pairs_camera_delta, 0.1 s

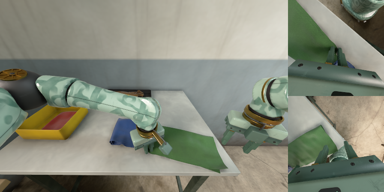R 319 170 336, 0 85 53, 87 26 -42, 51. L 18 216 390, 6 83 55, -92 25 -29, 11. Base. Head 0 32. Camera 1242, 0 -85 -52

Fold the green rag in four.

R: position x=+0 y=+0 z=+0 | L: position x=+2 y=+1 z=+1 rotation rx=+0.0 ry=+0.4 rz=+0.3 grip=-3 | base forward=+0 left=+0 turn_left=+0.0 | head pan=-0.1 tilt=+0.0
